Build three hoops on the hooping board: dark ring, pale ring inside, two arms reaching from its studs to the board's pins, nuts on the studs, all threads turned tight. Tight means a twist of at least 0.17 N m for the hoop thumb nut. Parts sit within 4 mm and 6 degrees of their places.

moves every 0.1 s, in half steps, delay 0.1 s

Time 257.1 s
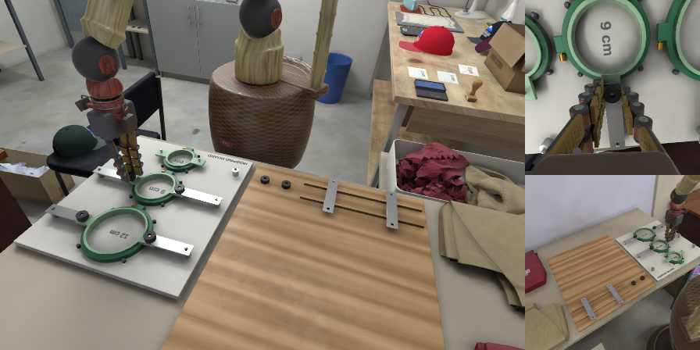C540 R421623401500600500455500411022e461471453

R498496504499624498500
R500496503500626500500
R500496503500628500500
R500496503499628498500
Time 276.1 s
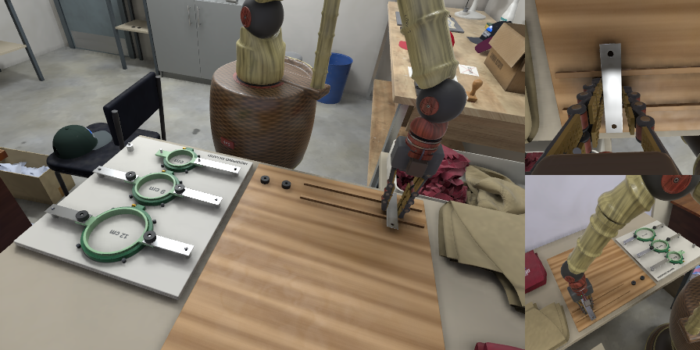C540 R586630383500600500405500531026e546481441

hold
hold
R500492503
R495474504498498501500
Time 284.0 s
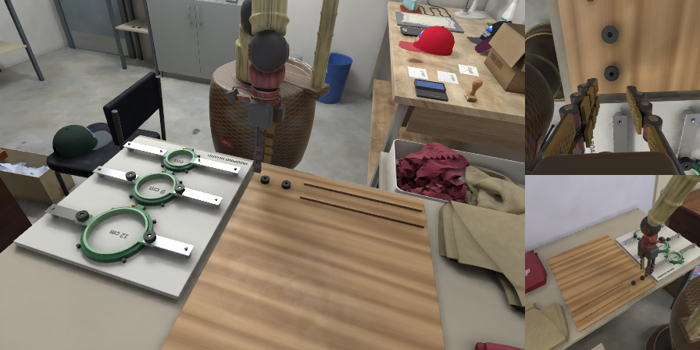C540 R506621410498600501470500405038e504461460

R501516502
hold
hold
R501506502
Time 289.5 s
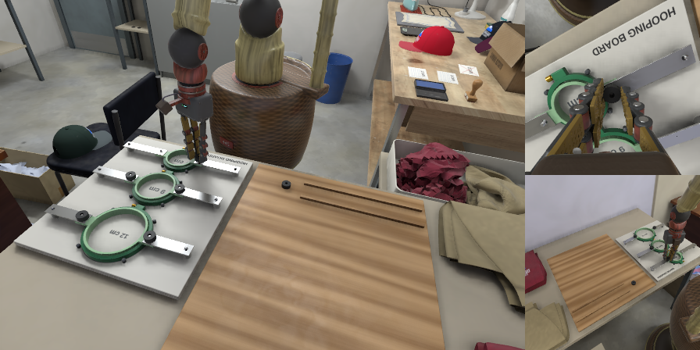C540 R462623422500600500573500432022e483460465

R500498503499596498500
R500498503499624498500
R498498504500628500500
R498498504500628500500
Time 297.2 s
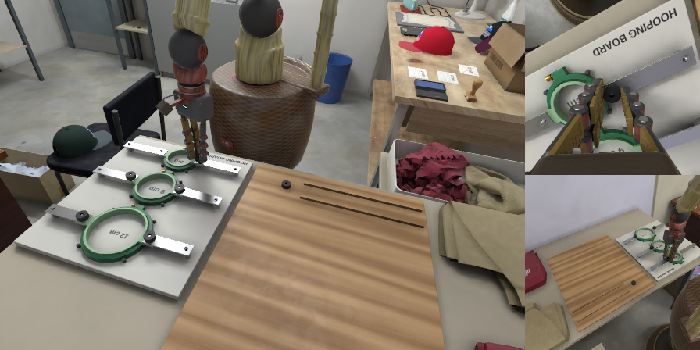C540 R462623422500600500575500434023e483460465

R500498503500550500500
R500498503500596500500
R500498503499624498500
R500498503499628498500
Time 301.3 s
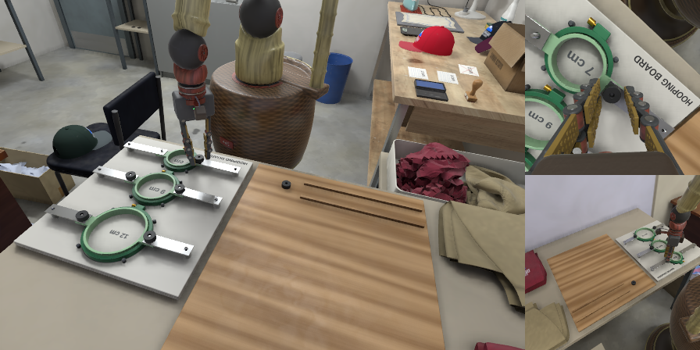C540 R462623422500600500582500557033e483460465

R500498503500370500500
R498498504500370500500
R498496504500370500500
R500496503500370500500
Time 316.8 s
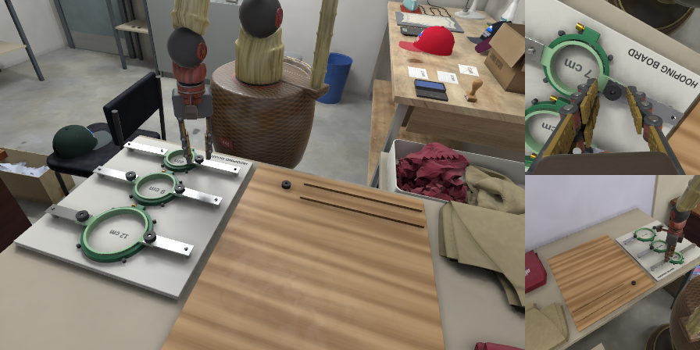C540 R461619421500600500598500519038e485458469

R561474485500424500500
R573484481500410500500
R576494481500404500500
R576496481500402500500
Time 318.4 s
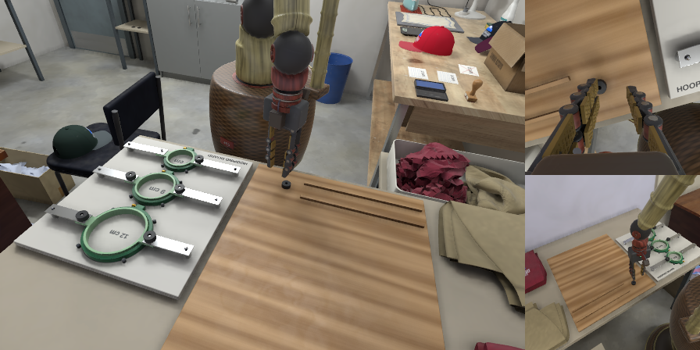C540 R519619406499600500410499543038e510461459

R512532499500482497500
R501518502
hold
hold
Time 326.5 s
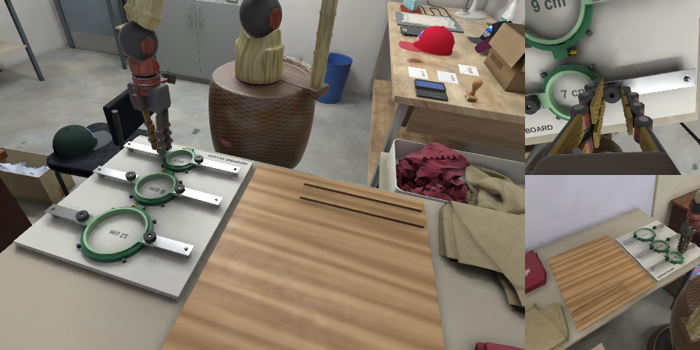C540 R433623431500600500421500562022e468462469

R501498502499630498500
R500498503500630500500
R501498502500630500500
R501498502498630501500
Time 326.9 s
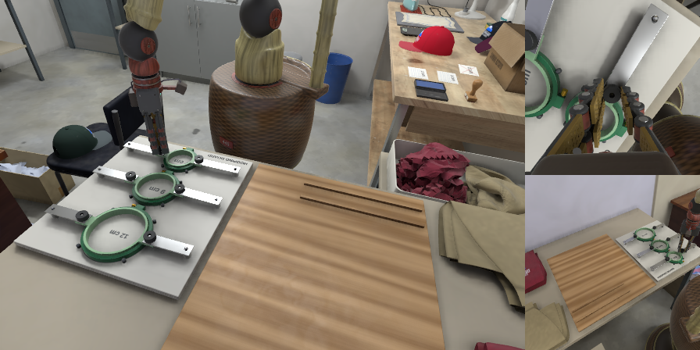C540 R433623431500600500510500599022e468462469

R502498503497630500500
R502496503497630500500
R501496502499630498500
R501498502500630500500
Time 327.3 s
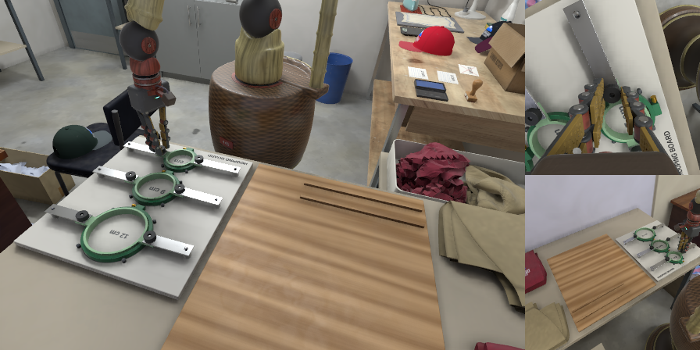C540 R433623431500600500578500563022e469462469

R500498500500628500500
R500496500500620500500
R500496503500580500500
R500496503498534501500
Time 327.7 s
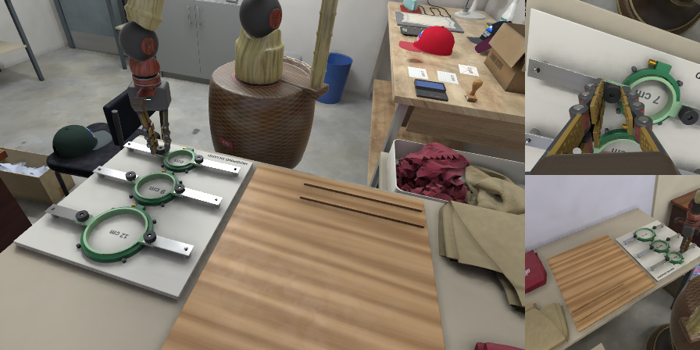C540 R433623431500600500599500489022e469462469

hold
hold
R501498502500500500500
R501498502500500500510
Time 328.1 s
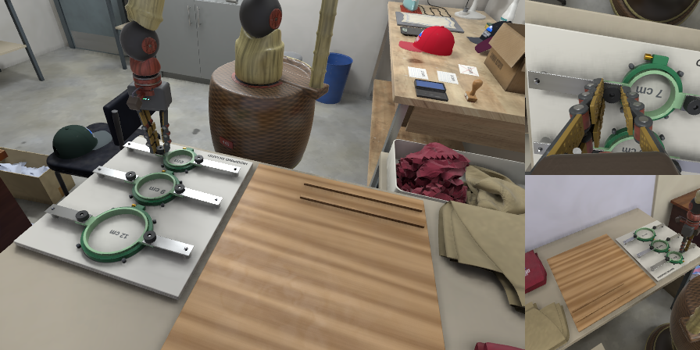C540 R433623431500600500599500488022e469462469

hold
hold
hold
hold
hold
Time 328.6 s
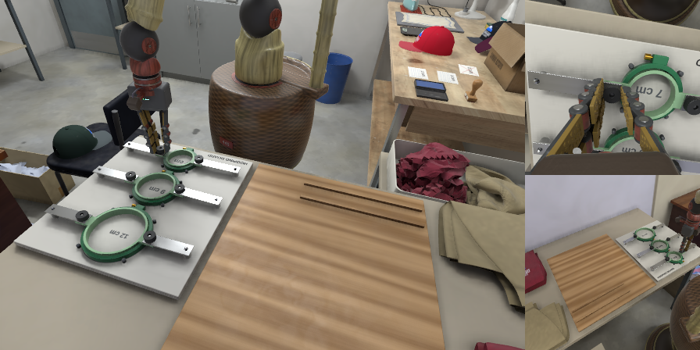C540 R433623431500600500599500488028e469462469

hold
hold
R500496503500476500500
R500496503500432500500
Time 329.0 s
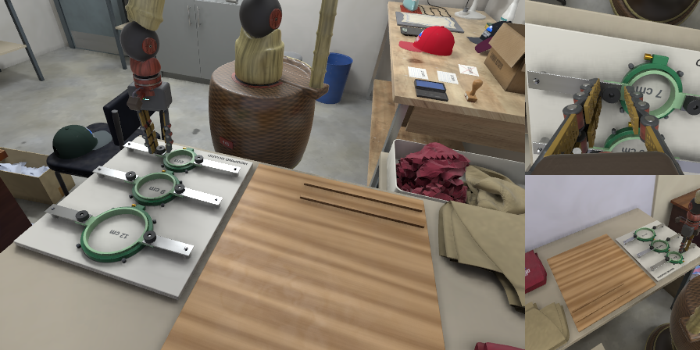C540 R433623431500600500600500493033e469462469

R498496501500396500500
R500498503500382500500
R500498503500380500500
R500498503500380500500
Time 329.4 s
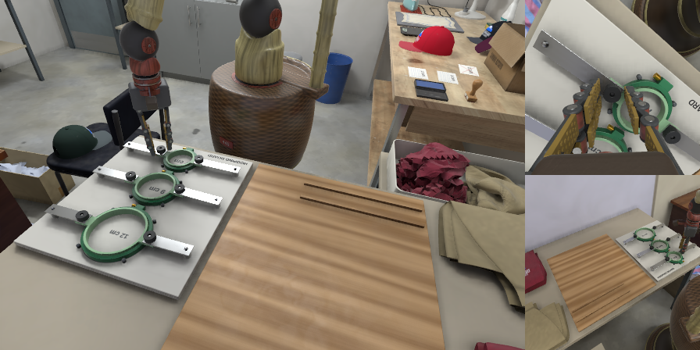C540 R433623431500600500577500564033e469462469

R500496503500380500500
R500496503500380500500
R500496503501380502500
R498498501501380502500
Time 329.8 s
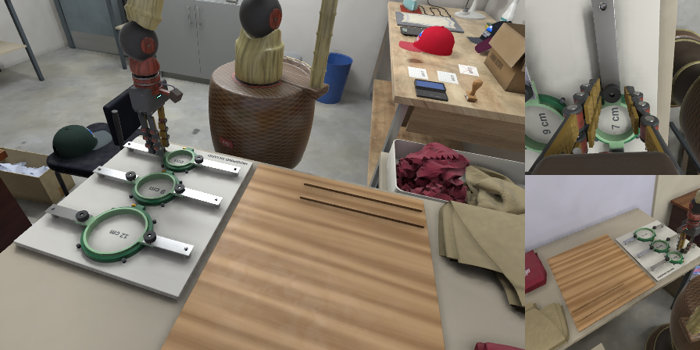C540 R433623431500600500515500599033e469462469

R501498502500382500500
R500498503500382500500
R500496503500380500500
R498496501500380500500
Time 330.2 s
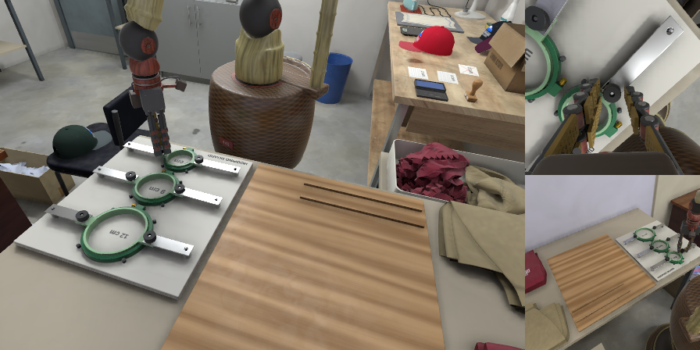C540 R433623431500600500438500578033e469462469

R500498500500380500500
R500498500500380500500
R501498502500380500500
R500496503498382501500
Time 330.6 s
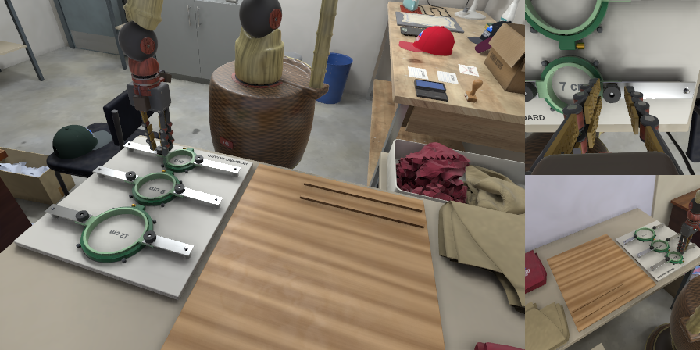C540 R433623431501600500400501496033e468462469

R500498503498382501500
R501498502501380502500
R501498502501380502500
R501496502500380500500
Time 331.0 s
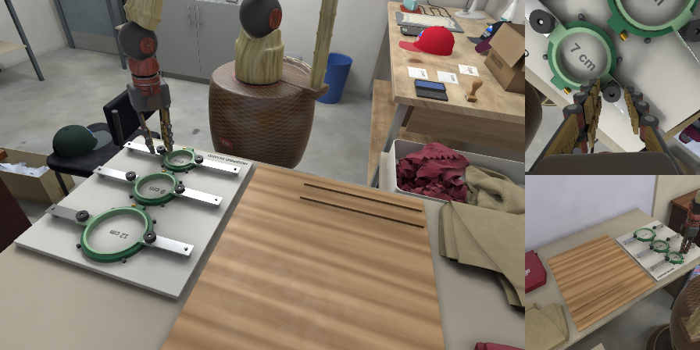C540 R433623431500600500435500424033e469463469

R501496502500380500500
R501496502500380500500
R501498502500380500500
R501498502500382500500
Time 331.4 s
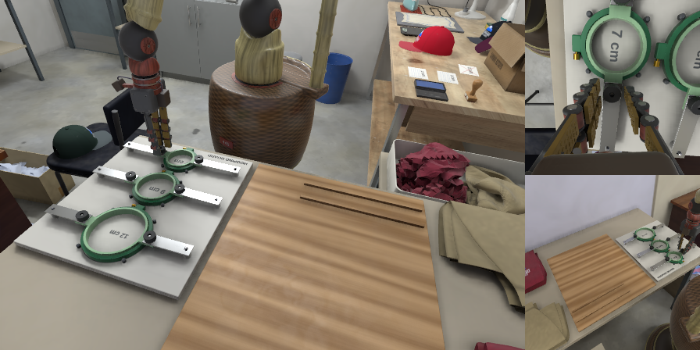C540 R433623431500600500512500401033e469462469

R501498502498406501500
R501496502498450501500
R501496504500484500500
hold
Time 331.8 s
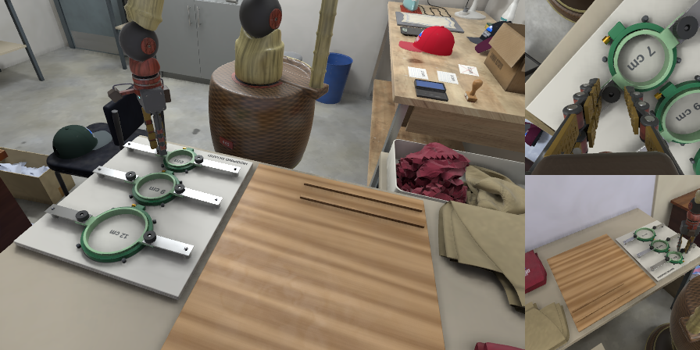C540 R433623431500600500552500415033e469462469

hold
R498498501500502500485
hold
hold
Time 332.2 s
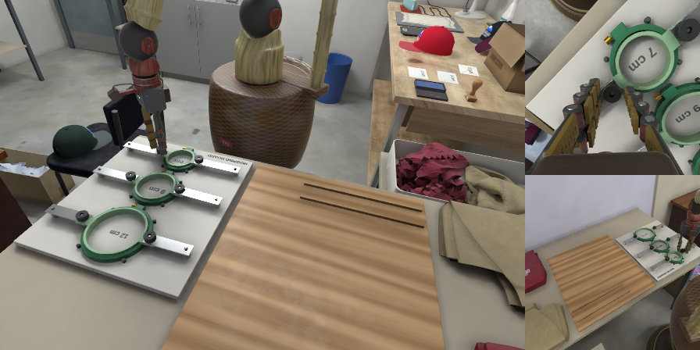C540 R433623431500600500552500415033e469463469

hold
hold
hold
hold
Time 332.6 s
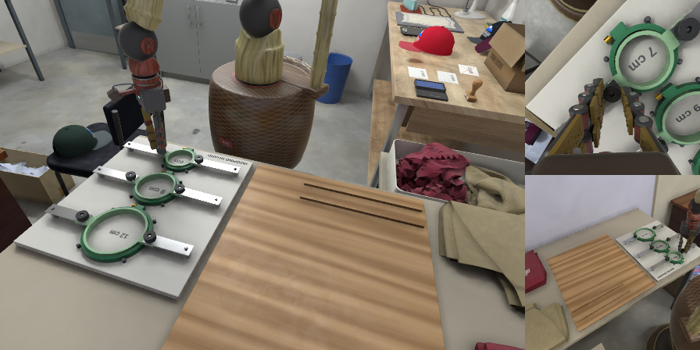C540 R433623431500600500552500415023e469463469

R501498502498500501494
R501498502498508501500
R501498502500550500500
R501498502499596498500
R500498503499622498500
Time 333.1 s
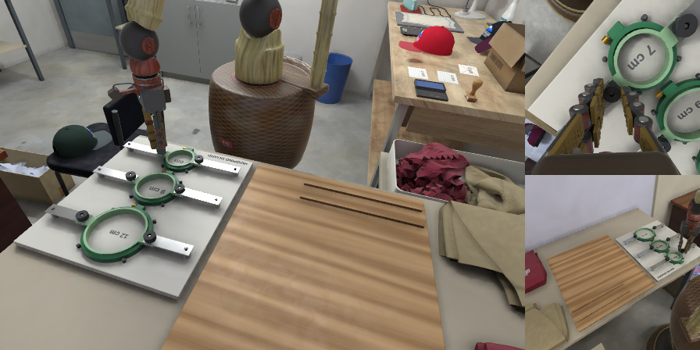C540 R433623431500600500533500406022e469462469

R500498503499628498500
R500498503500630500500
R500498503500630500500
R500498503500630500500
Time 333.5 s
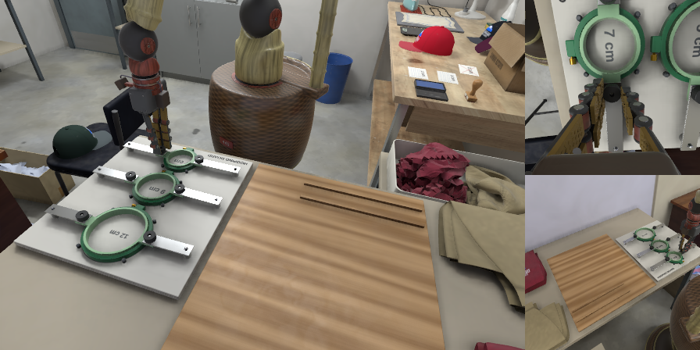C540 R433623431500600500448500415022e469462469

R500498503497630500500
R500498503497630500500
R500498503499630498500
R500498503500628500500
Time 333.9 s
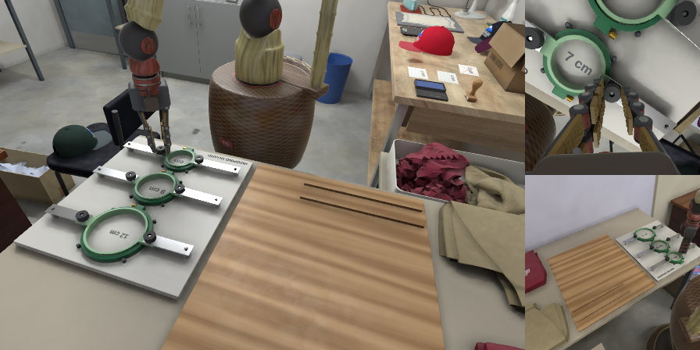C540 R433623431500600500401500488022e468463469

R501498502500628500500
R501498502500630500500
R501498502499630498500
R500498503499630498500
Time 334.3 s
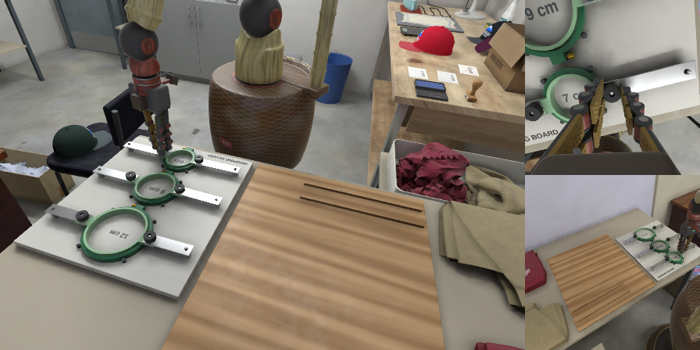C540 R433623431500600500428500570022e469463469

R500498503499630498500
R501498502500630500500
R501498502498630501500
R501498502498630501500
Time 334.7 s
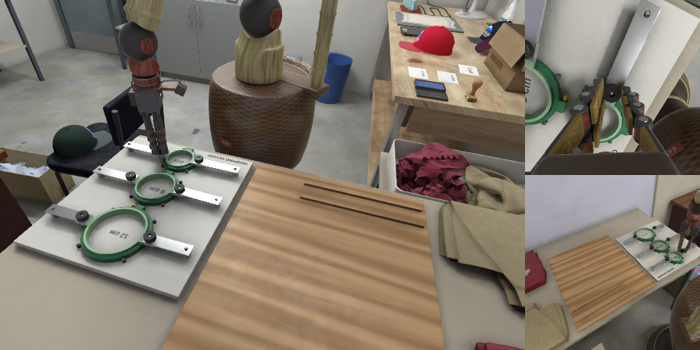C540 R433623431500600500521500598022e469462469

R500498503497630500500
R500498503499628498500
R500498503500628500500
R501498502500630500500
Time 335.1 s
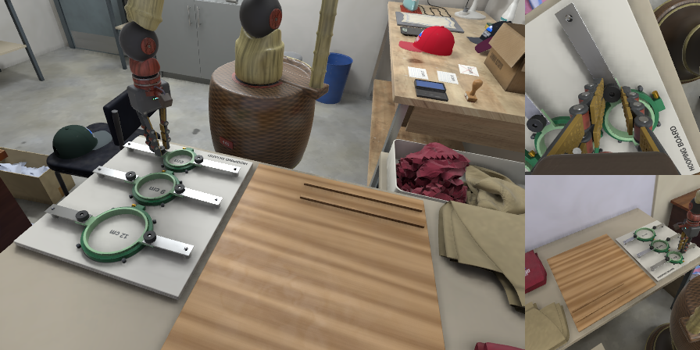C540 R433623431500600500589500545022e468463469

R501498502500622500500
R500498503500580500500
R500498503500534500500
hold
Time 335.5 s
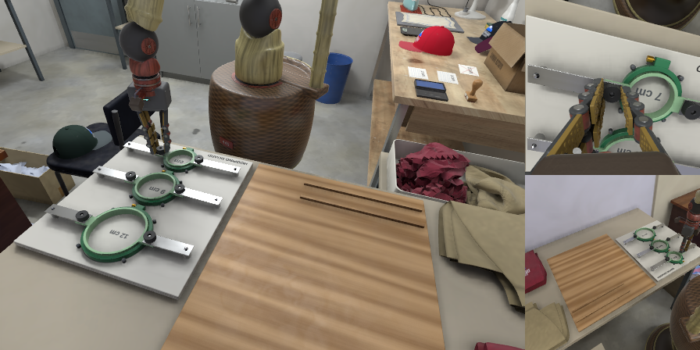C540 R433623431500600500599500490022e468463469

hold
R501496502500500500510
hold
hold
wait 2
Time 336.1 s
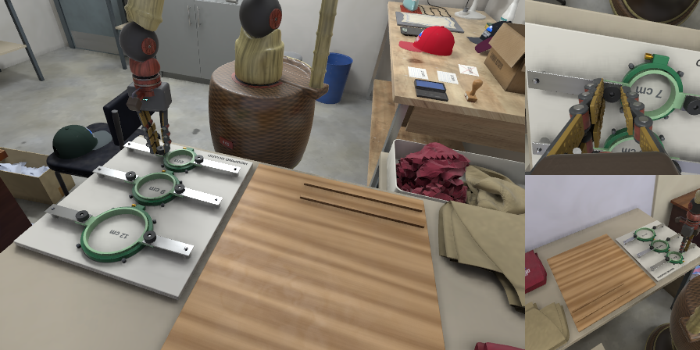C540 R433623431500600500599500489024e469462469

R500498503
R500498503498492501500
R500498503500450500500
R500496503500404500500
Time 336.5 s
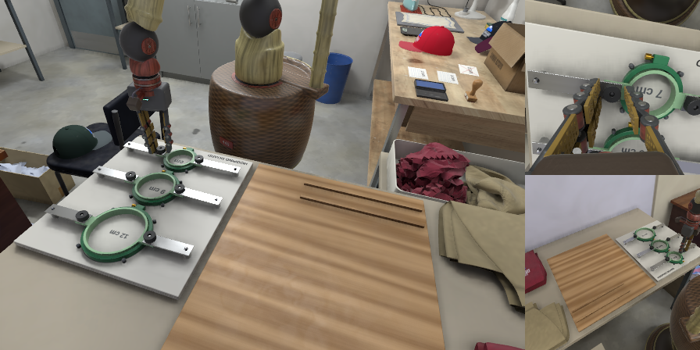C540 R433623431500600500600500493033e469462469

R500498503500376500500
R500498503500370500500
R500498503500370500500
R500496503500370500500
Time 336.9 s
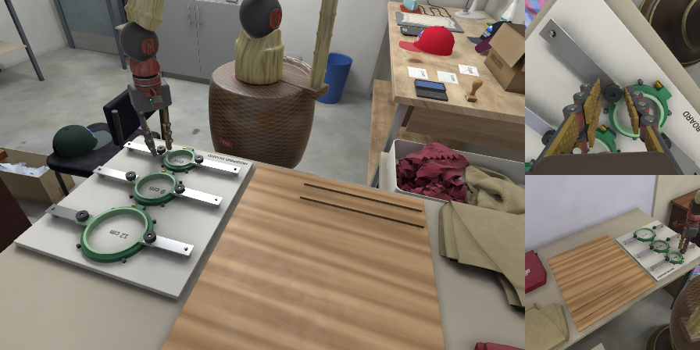C540 R433623431500600500564500577033e468463469

R500496503500372500500
R500496503500372500500
R500498503500370500500
R500498503501370502500
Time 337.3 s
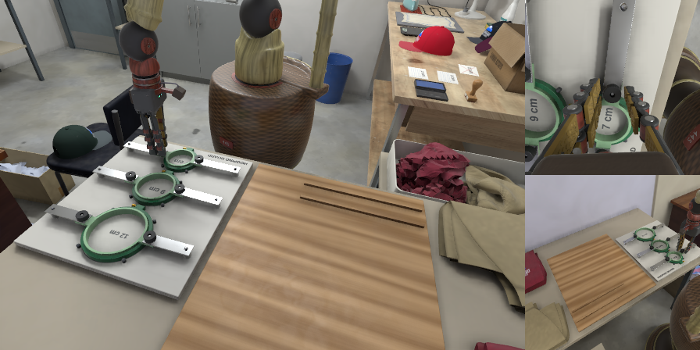C540 R433623431500600500491500600033e468463469

R501498502501370502500
R500496500500370500500
R500498500500370500500
R498498501500372500500
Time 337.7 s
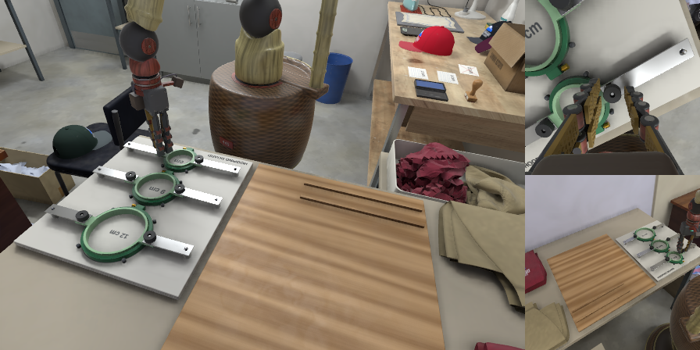C540 R433623431500600500416500555033e468463469

R500498503500372500500
R500496503500370500500
R501496502500370500500
R501496502500370500500
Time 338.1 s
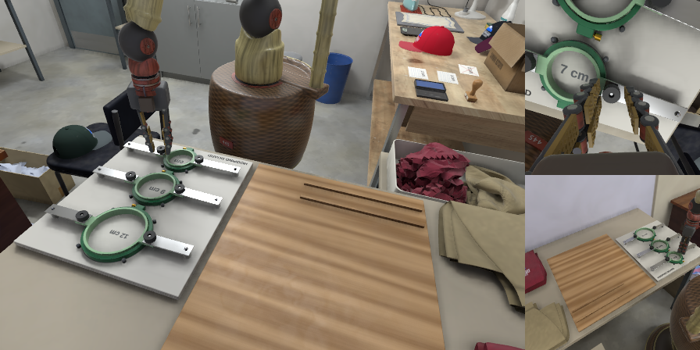C540 R433623431500600500409500459033e468463469

R501498502498372501500
R501498502498372501500
R501498502501370502500
R501496502501370502500
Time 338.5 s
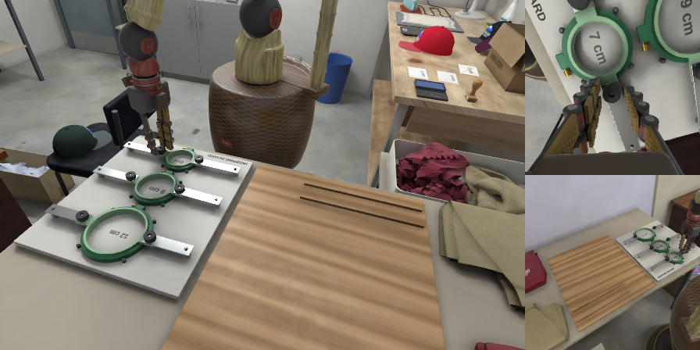C540 R433623431500600500464500407033e469463469

R501498502500370500500
R501498502500380500500
R500498503500420500500
R500496503500466500500
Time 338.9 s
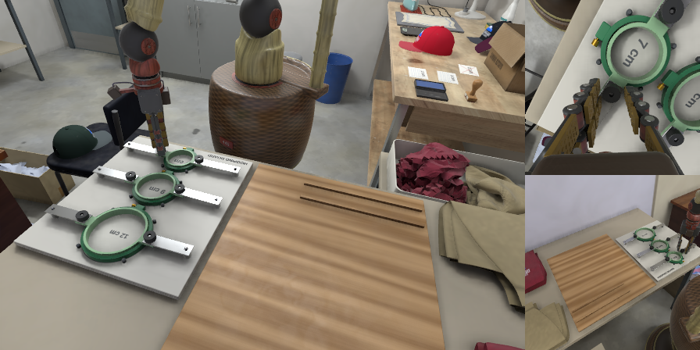C540 R433623431500600500547500412033e469463469

hold
hold
hold
R501498502500500500485
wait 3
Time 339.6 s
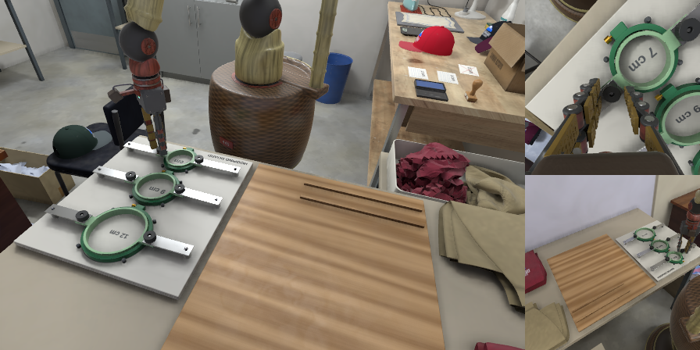C540 R433623431500600500553500415033e469463469

hold
hold
hold
hold
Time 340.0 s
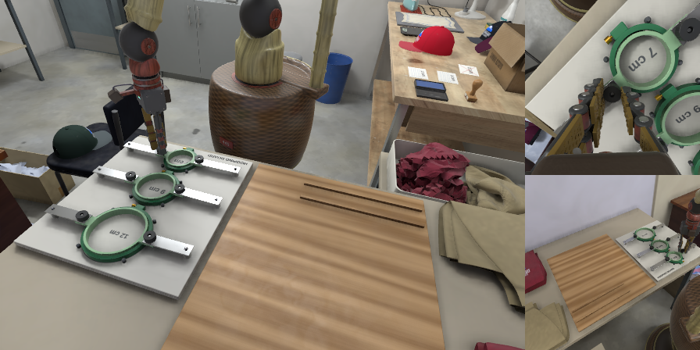C540 R433623431500600500553500415023e469463469

R500496503498528501500
R500496503498574501494
R500496503500612500500
R498498501499628498500
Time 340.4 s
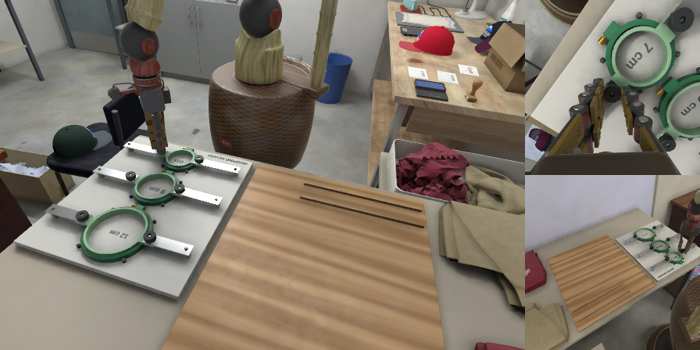C540 R433623431500600500523500403022e469463469

R498498501499630498500
R500496503499630498500
R500496503500630500500
R500496503500630500500
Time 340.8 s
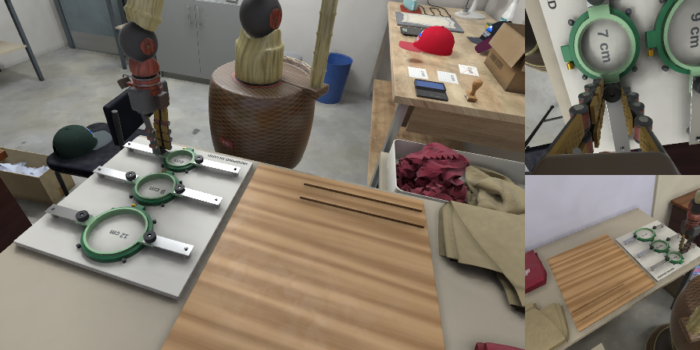C540 R433623431500600500439500421022e468463469

R501498502500630500500
R500498503498630501500
R500496503497628500500
R500496503499628498500
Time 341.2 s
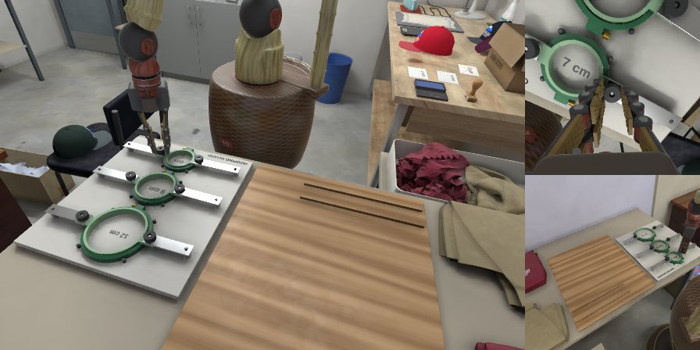C540 R433623431500600500400500510022e468463469

R500498503499630498500
R501498502500630500500
R501496502500630500500
R501496504499630498500
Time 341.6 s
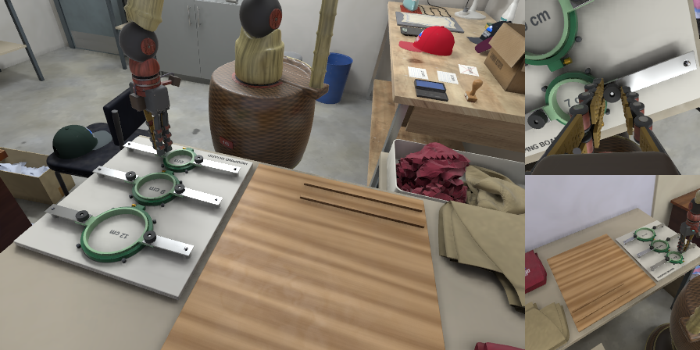C540 R433623431500600500445500584022e468463469

R501496504497630500500
R501496502498630501500
R501498502500630500500
R501498502499630498500
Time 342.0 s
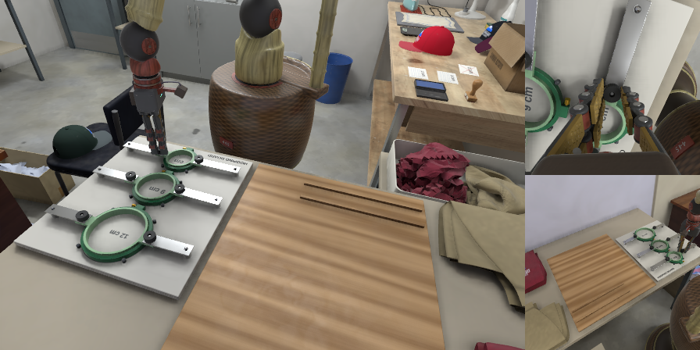C540 R433623431500600500532500595022e469463469

R500498503499630498500
R501496502498628501500
R501496502500628500500
R501496502500630500500
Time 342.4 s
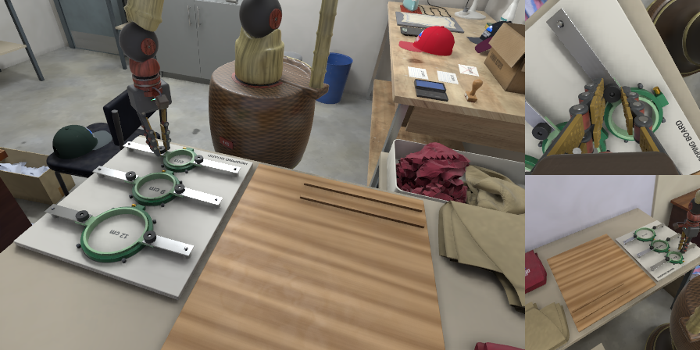C540 R433623431500600500594500535022e469463469

R498498501500604500500
R498498501498556501500
hold
hold
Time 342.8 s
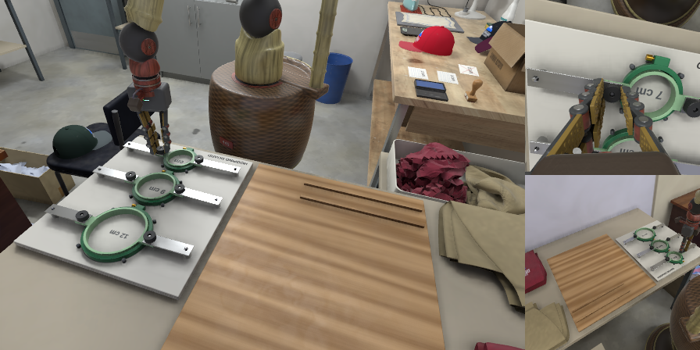C540 R433623431500600500599500489022e468463469

hold
R501496502500500500511
hold
hold
hold
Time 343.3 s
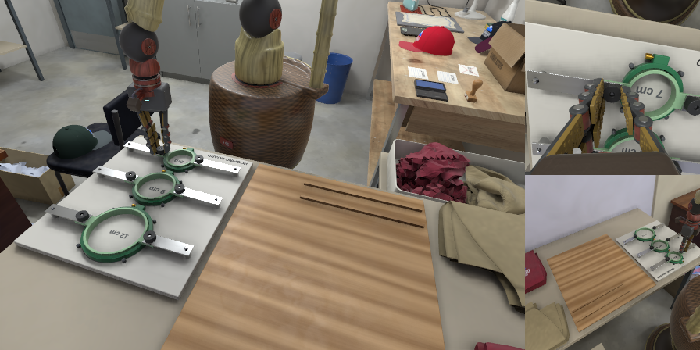C540 R433623431500600500599500489030e469463469

hold
R500498503
R500498503500472500500
R500498503500426500500
